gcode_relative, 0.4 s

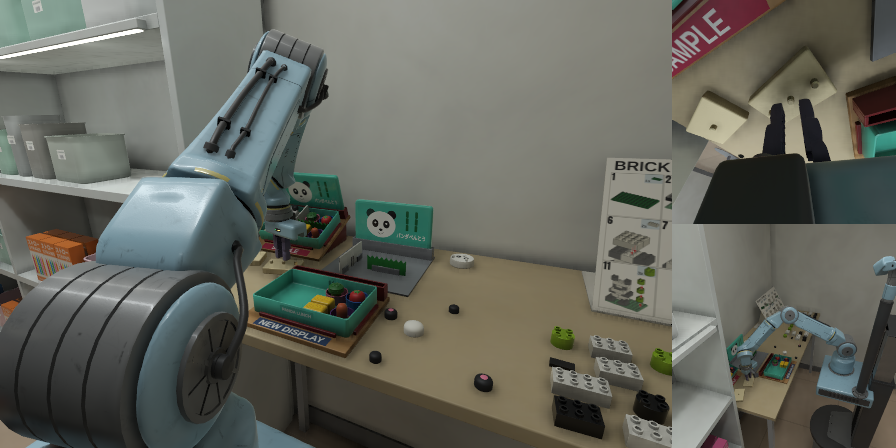R 594 290 42, 0 0 -100, -24 -97 0, 16. Base. Camera -58 -221 367, 84 46 -30, 47 -88 -3

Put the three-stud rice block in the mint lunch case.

G91 G1 X-0.5 Y-2.5 Z-8.7
